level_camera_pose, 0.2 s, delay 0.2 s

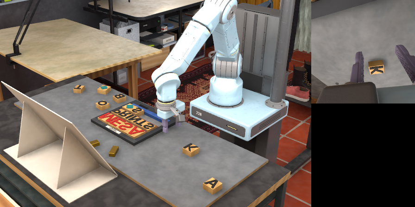R 29 778 1331, 1 100 0, 72 -1 69, 55. Base. Camera 855, -1 45 89, 100 1 0
R507695583501600500572499569055 B500500500

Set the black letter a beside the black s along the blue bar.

R519695557500600500573500569055
